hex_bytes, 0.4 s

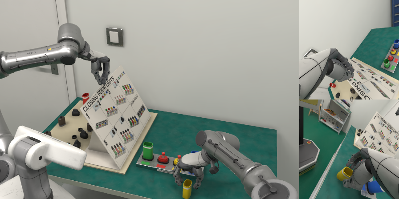R 140 900 937, 0 100 1, -90 0 44, 42, tips 14 22 134, 26 79 135, 6 80 135, -11 43 71. L -189 619 1206, 0 100 0, -68 0 -73, 0, tips 18 -46 134, 25 -58 135, 7 -54 135, -11 -44 65. Base. Camera 959, 0 50 86, 100 0 0

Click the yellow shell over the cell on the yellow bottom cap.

7FB80281281A8127FEB1580C8427FA8007C98008007BF800800800800800800800800800800FFF800800800800800800800800800800800800800800800
